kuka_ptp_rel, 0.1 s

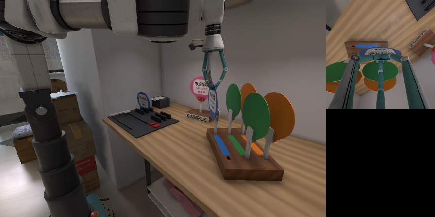R joints 75 63 -64 99 82 -101 17, 582 -434 1089, 5 -2 -100, 96 27 5, 0, tips 0 -4 199, 4 3 199, -6 4 199. Torso joints 452. Base. Camera 5 -786 1209, 61 73 -31, 76 -65 -4

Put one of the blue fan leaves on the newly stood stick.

PTP_REL {A1 0.04, A2 -0.02, A3 -0.09, A4 -0.05, A5 0.00, A6 0.05, A7 -0.02}
GRIP(8.6)
